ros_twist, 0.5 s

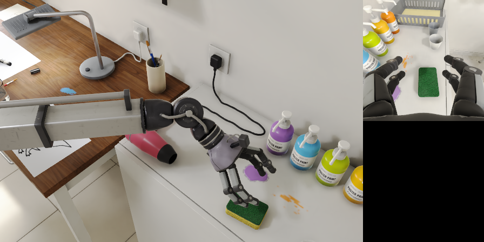R -11 -972 921, -46 -66 -59, -82 57 0, 86, tips 18 -51 147, 18 51 147, -18 51 147, -18 -51 147. Camera -444 -778 1611, 69 -2 -73, -5 -100 -1

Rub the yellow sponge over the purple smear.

twist: {linear: {x: 0.000, y: 0.000, z: -0.089}, angular: {x: 0.00, y: 0.00, z: 0.00}}
gripper: {position: 0.086}
thumb: {thumb_x: 0.000, thumb_y: 0.000, thumb_z: 0.000}
index: {index_x: 0.000, index_y: 0.000, index_z: 0.000}
middle: {middle_x: 0.000, middle_y: 0.000, middle_z: 0.000}
ring: {ring_x: 0.000, ring_y: 0.000, ring_z: 0.000}
